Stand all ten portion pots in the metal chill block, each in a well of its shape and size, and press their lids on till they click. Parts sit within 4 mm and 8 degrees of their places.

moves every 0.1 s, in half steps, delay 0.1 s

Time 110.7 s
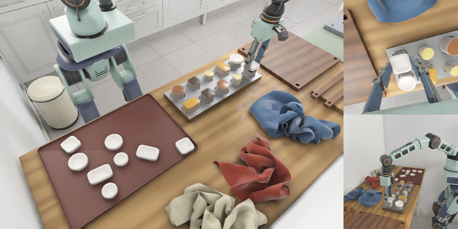C551 R587645432499600500420499440051e506550451

hold
R498506499
R499514497
R501518498
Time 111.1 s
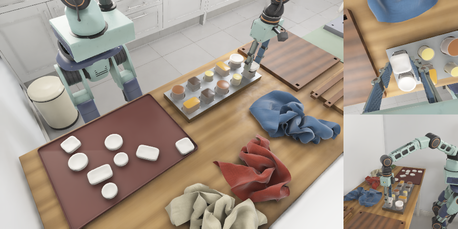C551 R587646432499600500420499440051e506551451

R500516500
R500510500
R500504500
hold
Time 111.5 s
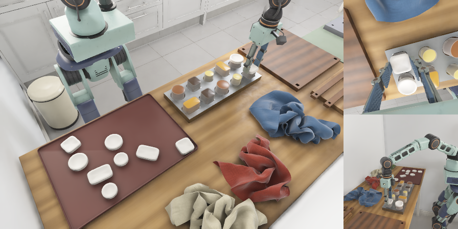C551 R587648432499600500420499440051e507552451

hold
R500500500500500500510
R500500500500500500509
hold
hold
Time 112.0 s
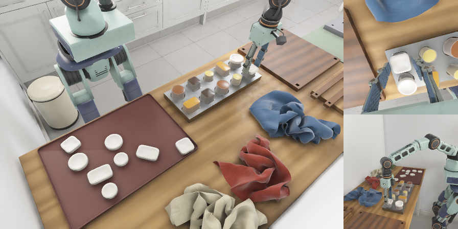C551 R587648432499600500420499440061e507552451

R498486499
R498462499
R479454483500498500500
R449464454500496500500
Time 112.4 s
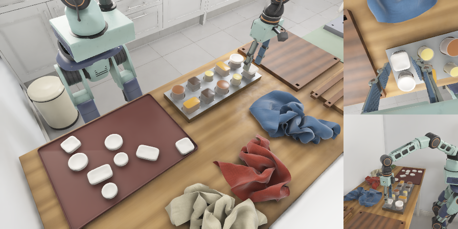C551 R585642430499600499420499440061e505547451

R425482431500492500500
R418490423500486500500
R419496426500484500500
R419498429499484502500
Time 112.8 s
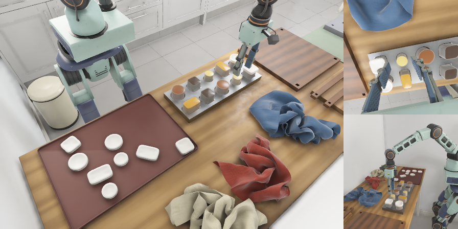C551 R566640413500600500427499432061e495532445

R419498426499484502500
R417498425499484502500e463466471
R417500425499484502500e465470471
R417500425500484500500e463472466
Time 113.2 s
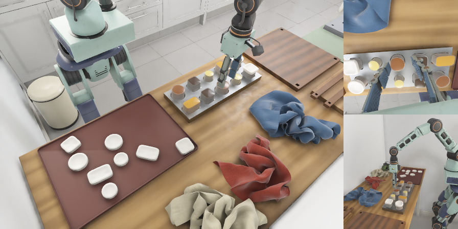C551 R550639399499600499435499424061e486524438

R419500426500484500500
R419500426499484502500
R418500428499484502500
R417500425499484502500
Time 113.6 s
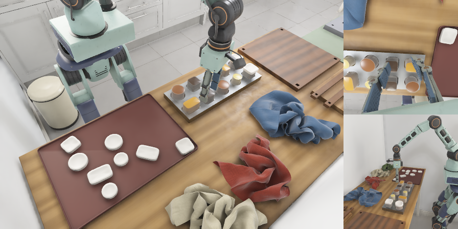C551 R532640383500600499445499416061e478519429

R417500425500484500500
R419500426500484500500
R420500427499484502500
R419500429499484502500
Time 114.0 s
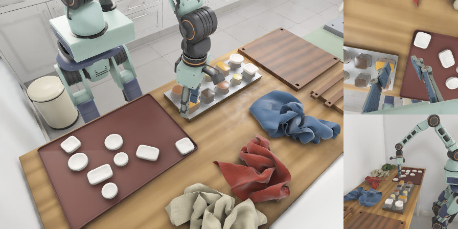C551 R512640364500600500457500409061e470516420

R417502425500484500500
R417508425500484500500
R419518426499484502500
R423528430499484502500
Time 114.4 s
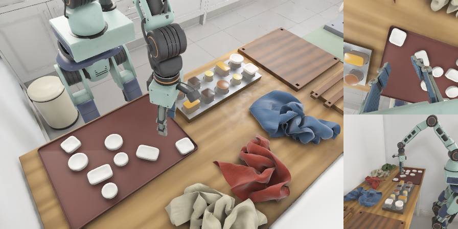C551 R494642348500600500469500405061e462517410

R432544439500486500500e487526454
R452562458498490499500e499532457
R474560476497494501500
R491540491
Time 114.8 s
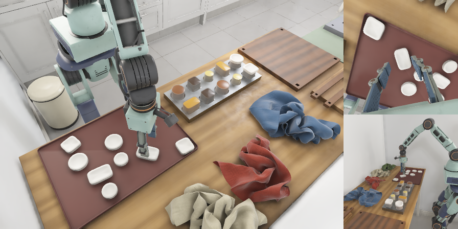C551 R485653340500600500476500403061e461524400

R498518499
R499506502
hold
hold
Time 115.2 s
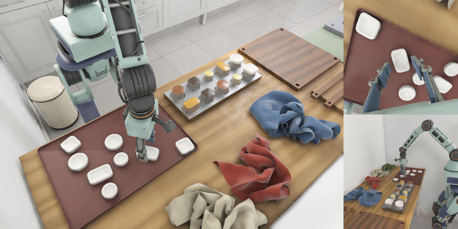C551 R485656340500600500476500403061e461525400

hold
R500506500500500500496
R500514500502498501500
R501522498
R501524498
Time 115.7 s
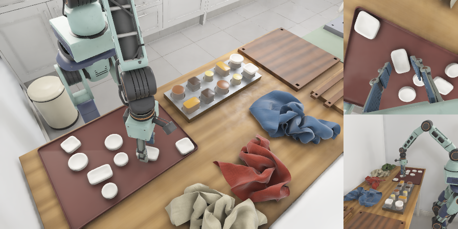C551 R485659340499600501477500403057e462527398

R500516500
hold
hold
hold
hold
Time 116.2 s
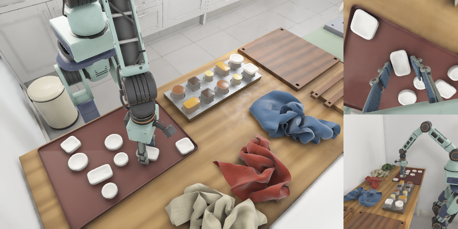C551 R485660340500600500477500403057e463528397

R500500500500500500460
R500500500500500500460
R500500500500500500460
R500500500500500500460
R500500500500502500490
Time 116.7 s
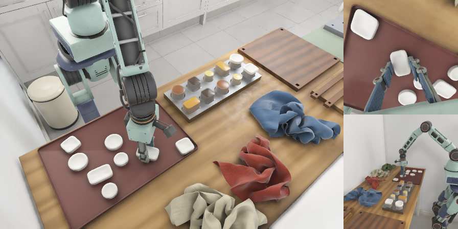C551 R485660340500600501477500403045e462528397

R500500500500502500490
R501488503500500500490
R503464504
R512440517500502500500
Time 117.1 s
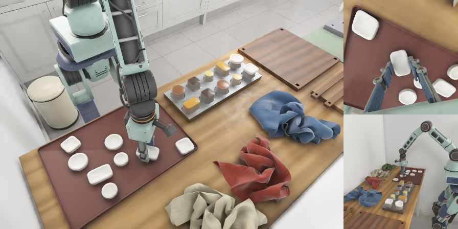C551 R485657340500600500476500403044e462526399

R528426534500506500500
R542430555500510500500
R553446569502514501500
R560464577502518501500
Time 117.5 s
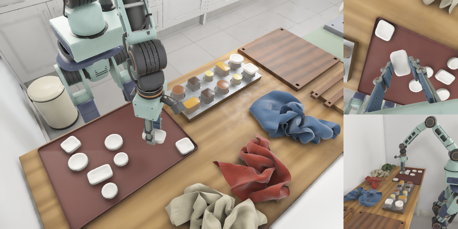C551 R493642351500600500469500405044e462517411

R563478580502518501500
R565488586502518501500
R565494584500518500500
R566500587500518500500
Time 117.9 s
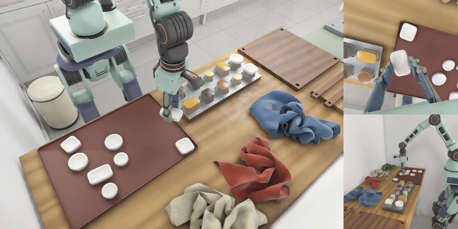C551 R509639372499600499454499411044e466513423

R565500584503518499500
R565500584503518499500
R565500584500518500500
R566500587500518500500
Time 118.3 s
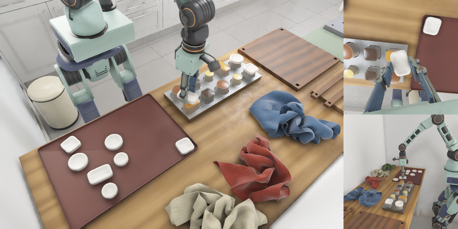C551 R524639391499600500442499418044e471513432

R565500584501516498500e527506545
R565500584501516498500
R565500586501518498500
R563502585502518501500
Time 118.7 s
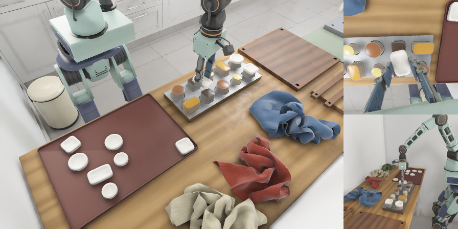C551 R538639409500600500432500427044e477515442

R565500584502518501500
R565502584501518498500
R566504587501518498500
R561510580501514498500
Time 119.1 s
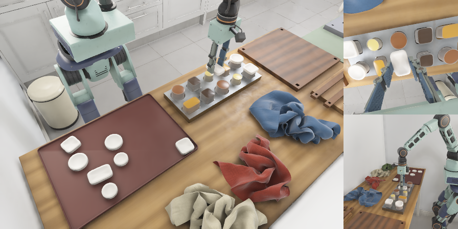C551 R552640428499600500422499437044e484519451

R557516573501512498500
R539520551501508498500
R518520522
R503516504
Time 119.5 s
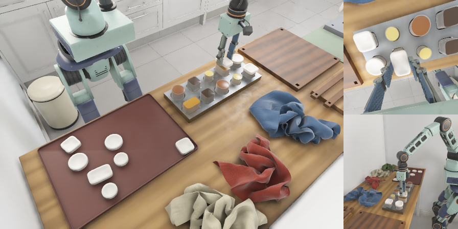C551 R559644437499600500420499441044e489524456

hold
R498500499500500500500
hold
hold
R500508500
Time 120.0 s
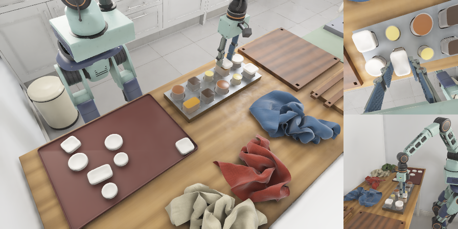C551 R559644436500600500420500441044e489525456

R500516500499500502500
R500518500
R500516500
R500510500
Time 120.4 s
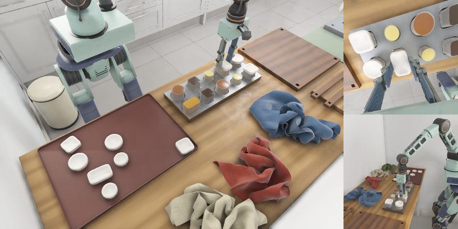C551 R559648436499600500420499441044e491526456

hold
hold
hold
R500500500500500500526
hold
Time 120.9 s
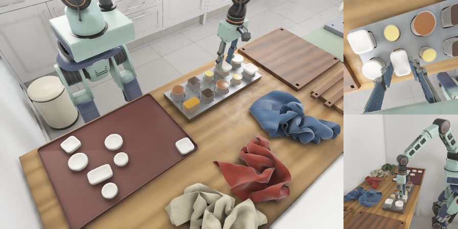C551 R559648436499600500420499441048e491527456

hold
hold
hold
hold
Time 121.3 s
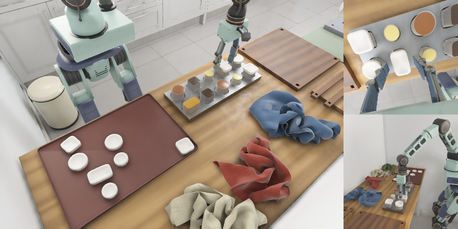C551 R559648436499600500420499441071e491527456

R500486500
R498462499
R481454484
R448466456
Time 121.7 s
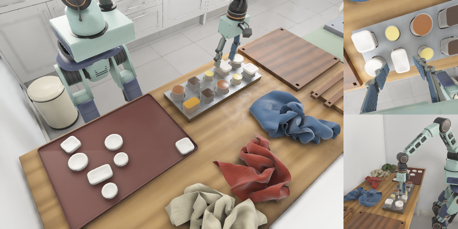C551 R556641434499600500420499441071e488523455

R425482436e456460480
R419492430
R417496429
R417498429
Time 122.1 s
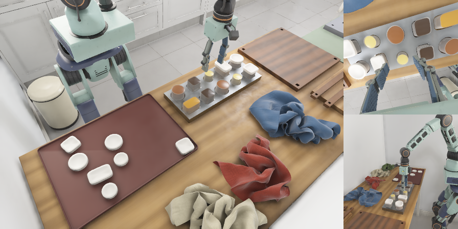C551 R540639421500600500420500441071e478515450

R417498429
R418500432499498502500
R419500430
R415500429
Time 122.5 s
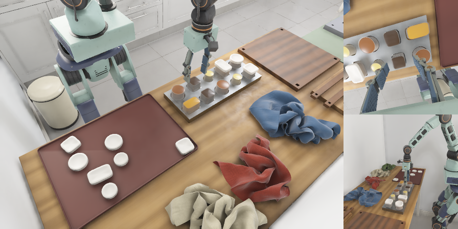C551 R520639403500600500420500440071e470510443

R417500429
R416500431
R419500430
R419500430
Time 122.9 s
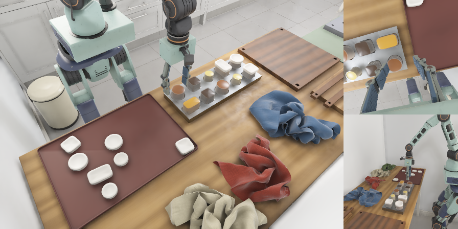C551 R503639390500600500420500440071e462507436

R417500429
R415500429
R416500431e483500471
R418500432499498502500e486502471
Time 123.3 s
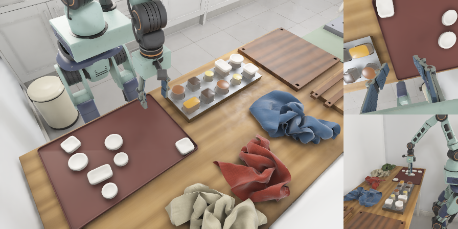C551 R483639373500600501420500440071e457506429

R418504432e485506463
R417510429e483510458
R419518430e487516451
R422530437e491522446
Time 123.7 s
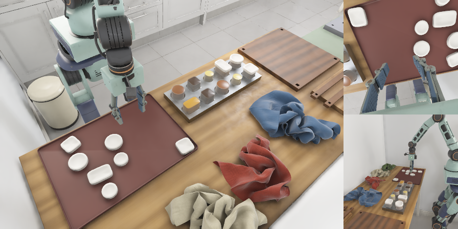C551 R465642358499600501421500439071e453509419

R432546444
R451562460
R473558478
R490540493
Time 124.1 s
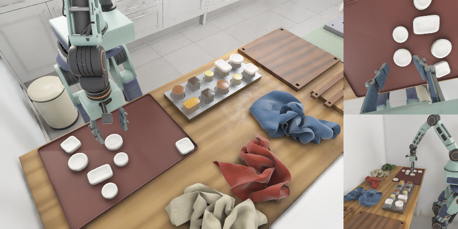C551 R456653351499600501421500439071e453516406

R498520499
R502506501
hold
hold
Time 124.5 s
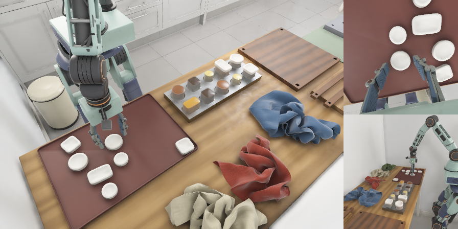C551 R456656350499600501421500439071e453517405

hold
R500506500
R501514498
R501520498
R500524500
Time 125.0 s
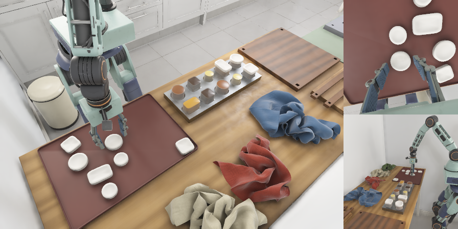C551 R456659350499600501421500439071e454518403

R499516502
hold
hold
hold
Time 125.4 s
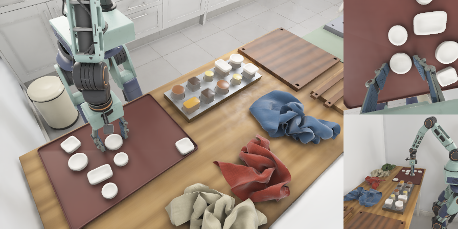C551 R456661350499600500421500439071e454519402

R500500500500498500460
R500500500500498500460
R500500500500500500460
R500500500500500500460
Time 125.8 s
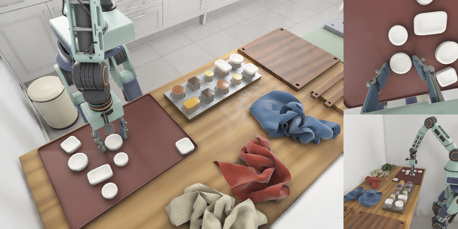C551 R456661350499600500421500438059e454519402

R500500500500500500490
R500500500500500500490
R500496500500500500490
R502474501
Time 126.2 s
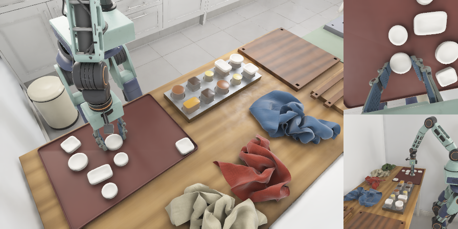C551 R456660350499600500421500438058e454519402

R509448504
R530428517
R554424531
R573438543
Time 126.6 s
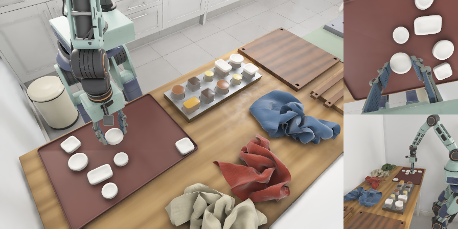C551 R460648353499600500421499438058e453512413

R587458550
R594476554
R595486556
R595494556
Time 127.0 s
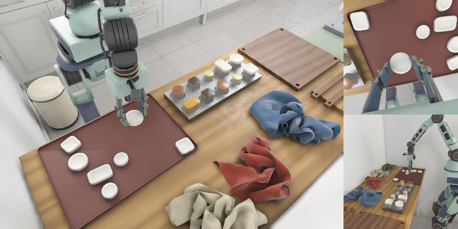C551 R481640366498600500421499438058e458509424

R597498557501500498500e536504531
R595500556
R597500557
R597500557
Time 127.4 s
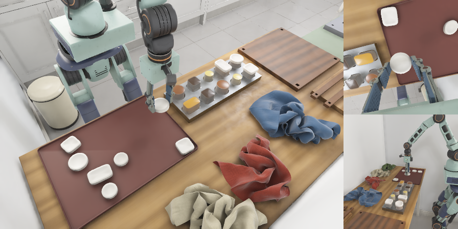C551 R502639378499600500421499439058e466510431

R597500557
R596502559
R597500557
R595500556
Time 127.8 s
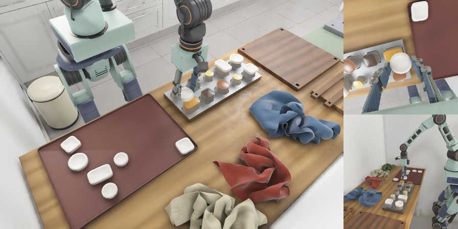C551 R524639391498600500421499439058e474514436

R595502556
R595504556
R593506555e547536528
R586512552
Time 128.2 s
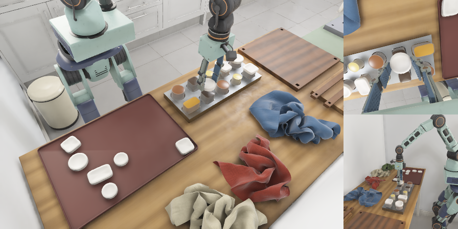C551 R545640403498600500421499439058e484521442

R571518542
R541520525
R514518507
R501510498
